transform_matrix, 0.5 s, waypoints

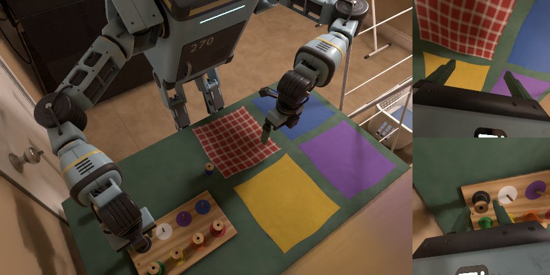R 498 -528 867, 1 0 -100, -3 100 0, 51. L 465 11 923, 0 0 -100, 0 100 0, 110. Base. Camera 771 -491 1645, -48 33 -81, 57 82 0
right matrix: -0.999 -0.032 0.006 0.498 -0.032 0.999 0.001 -0.528 -0.006 0.001 -1.000 0.867; gripper: 0.051
left matrix: -1.000 0.000 0.000 0.465 0.000 1.000 0.000 0.011 0.000 0.000 -1.000 0.923; gripper: 0.110
base: 0.000 0.000 0.000

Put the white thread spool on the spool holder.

right matrix: -0.999 -0.034 -0.002 0.498 -0.034 0.999 0.009 -0.528 0.002 0.009 -1.000 0.879
left matrix: -1.000 -0.001 0.000 0.464 -0.001 1.000 0.000 0.011 0.000 0.000 -1.000 0.923
